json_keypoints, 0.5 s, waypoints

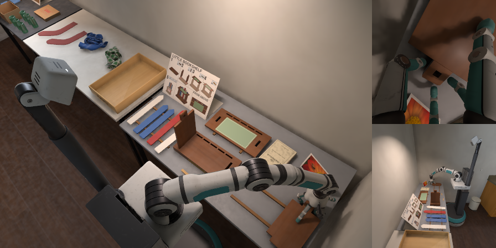R 598 -437 25, 0 0 -100, 37 93 0, 64, tips 0 -40 147, 110 -36 131, 23 33 147, -23 32 147, -111 -36 130. Base. Camera -87 -373 1365, 40 46 -79, 67 -74 -9
{"arm": {"points": [597.8, -437.4, 145.1, 582.5, -476.4, 25.0, 613.9, -398.2, 25.2], "thumb": [0.0, -40.2, 146.7], "index": [110.5, -35.6, 131.4], "middle": [23.4, 32.8, 146.7], "ring": [-23.5, 32.1, 146.6], "little": [-111.5, -36.2, 130.5]}, "base": [0.0, 0.0, 0.000]}

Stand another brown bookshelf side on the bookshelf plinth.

{"arm": {"points": [597.8, -437.4, 145.3, 586.8, -466.0, 25.2, 609.8, -408.6, 25.3], "thumb": [0.0, -25.9, 144.1], "index": [111.7, -35.9, 130.2], "middle": [15.8, 21.5, 145.1], "ring": [-15.6, 21.5, 144.7], "little": [-110.5, -36.2, 130.5]}}
